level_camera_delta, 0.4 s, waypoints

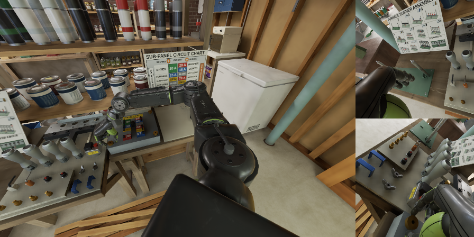R -318 448 358, 0 100 -1, -95 -1 -31, 15, tips 12 27 124, 18 69 125, 7 45 66, -10 42 59, -22 41 53. L -549 214 60, 0 100 0, 88 0 -48, 96, tips 15 12 123, 21 -106 124, 4 -106 125, -13 -107 122, -28 -104 102. Base. Head -61 40. Camera 1360, 0 64 77, 100 0 0

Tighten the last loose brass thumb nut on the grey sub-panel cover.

R500500500500500500485t491513500i510487499m500500502r500500502l501500501 B500500500
